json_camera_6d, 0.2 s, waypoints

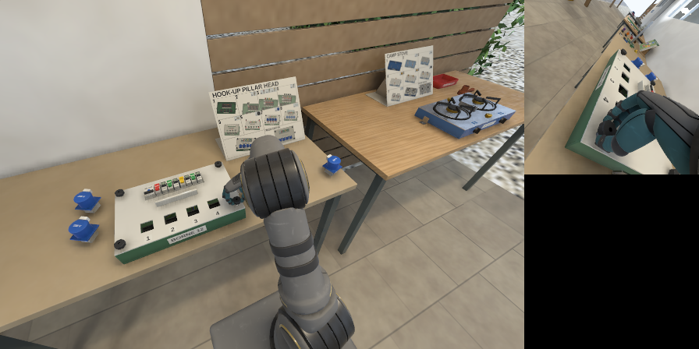R -85 87 735, 0 70 71, -98 14 -14, 19, tips 13 22 104, 18 54 105, 3 55 105. Base. Camera 665, 0 -71 -70
{"arm": {"position": [-0.085, 0.087, 0.735], "rotation": [0.200, 0.696, -0.689, -0.980, 0.143, -0.140], "gripper": 0.019, "thumb": [0.013, 0.022, 0.104], "index": [0.018, 0.054, 0.105], "middle": [0.003, 0.055, 0.105]}, "base": [0.000, 0.000, 0.000]}

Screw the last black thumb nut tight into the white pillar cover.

{"arm": {"position": [-0.084, 0.092, 0.739], "rotation": [0.192, 0.691, -0.697, -0.981, 0.132, -0.140], "gripper": 0.005, "thumb": [0.014, 0.038, 0.100], "index": [0.018, 0.044, 0.102], "middle": [0.003, 0.048, 0.103]}, "base": [0.000, 0.000, -0.001]}
